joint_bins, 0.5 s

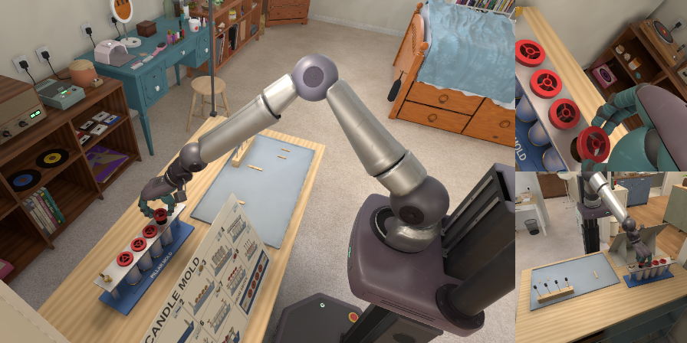R joints 16 59 32 81 -44 14 9, 690 100 162, 0 0 -100, 91 41 0, 35, tips 15 21 124, 24 71 125, 6 71 125, -10 42 56, -22 42 51. Torso joints 859. Base. Camera 279 539 891, 20 -69 -70, -93 -35 8

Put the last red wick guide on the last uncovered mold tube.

124 134 121 127 127 120 130 55 128 128 128 128 128 128 128 128 128 128 128 128 128 128 128 128 128 128 128
